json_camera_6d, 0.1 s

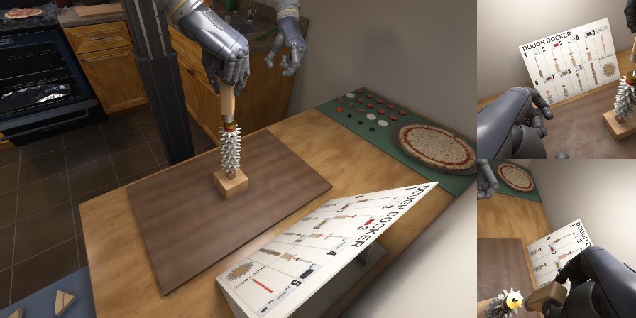R -22 -139 421, -2 69 73, 98 15 -12, 11, tips 16 29 124, 16 64 125, 7 45 63, -10 43 56, -22 42 51. L 106 -243 606, -36 78 50, -54 -62 57, 30, tips 16 -16 107, 16 -78 108, 6 -44 74, -10 -40 66, -22 -39 59. Base. Camera 584, 2 -69 -72
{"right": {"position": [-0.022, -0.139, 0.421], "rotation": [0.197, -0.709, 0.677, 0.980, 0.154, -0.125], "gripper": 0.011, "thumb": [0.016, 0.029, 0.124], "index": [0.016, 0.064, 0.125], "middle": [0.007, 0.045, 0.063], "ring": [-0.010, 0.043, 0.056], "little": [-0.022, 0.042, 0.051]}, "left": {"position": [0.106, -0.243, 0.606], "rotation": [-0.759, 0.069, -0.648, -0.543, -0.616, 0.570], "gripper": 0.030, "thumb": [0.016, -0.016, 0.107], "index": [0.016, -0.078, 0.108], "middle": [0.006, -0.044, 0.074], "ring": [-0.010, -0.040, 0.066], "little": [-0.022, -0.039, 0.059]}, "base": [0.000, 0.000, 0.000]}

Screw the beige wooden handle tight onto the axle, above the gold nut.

{"right": {"position": [-0.022, -0.141, 0.424], "rotation": [0.189, -0.710, 0.678, 0.982, 0.149, -0.118], "gripper": 0.000, "thumb": [0.017, 0.045, 0.119], "index": [0.018, 0.048, 0.120], "middle": [0.007, 0.045, 0.062], "ring": [-0.010, 0.044, 0.056], "little": [-0.022, 0.042, 0.051]}, "left": {"position": [0.106, -0.243, 0.606], "rotation": [-0.759, 0.069, -0.648, -0.543, -0.616, 0.570], "gripper": 0.030, "thumb": [0.016, -0.016, 0.107], "index": [0.016, -0.078, 0.108], "middle": [0.006, -0.044, 0.073], "ring": [-0.010, -0.041, 0.065], "little": [-0.021, -0.039, 0.059]}, "base": [0.000, 0.000, 0.000]}
